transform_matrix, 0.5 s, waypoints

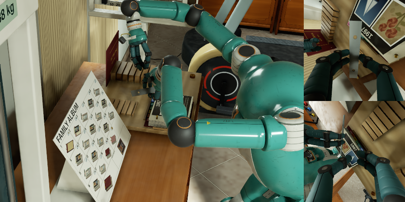R 463 -328 190, -23 47 -85, 48 -71 -52, 11, tips 0 -15 145, 12 14 146, -12 14 146. L 452 -224 138, 21 -60 -77, -22 74 -63, 20, tips 0 19 145, 12 -19 146, -12 -19 147. Base. Camera 691 1389 1104, -13 -84 -53, -99 12 5
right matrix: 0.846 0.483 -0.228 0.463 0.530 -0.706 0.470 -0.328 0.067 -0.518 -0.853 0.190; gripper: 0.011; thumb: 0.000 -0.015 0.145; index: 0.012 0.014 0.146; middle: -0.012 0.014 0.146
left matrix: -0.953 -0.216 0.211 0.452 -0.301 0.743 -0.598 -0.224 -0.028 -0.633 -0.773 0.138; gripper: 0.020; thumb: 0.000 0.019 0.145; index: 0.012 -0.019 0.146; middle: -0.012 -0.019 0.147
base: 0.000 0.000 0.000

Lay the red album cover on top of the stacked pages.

right matrix: 0.544 0.838 -0.041 0.538 0.834 -0.534 0.136 -0.440 0.092 -0.108 -0.990 0.229; thumb: 0.000 -0.014 0.146
left matrix: -0.996 0.081 0.045 0.405 0.067 0.964 -0.256 -0.173 -0.064 -0.252 -0.966 0.124; gripper: 0.006; thumb: 0.000 0.013 0.144; index: 0.012 -0.015 0.145; middle: -0.012 -0.014 0.146
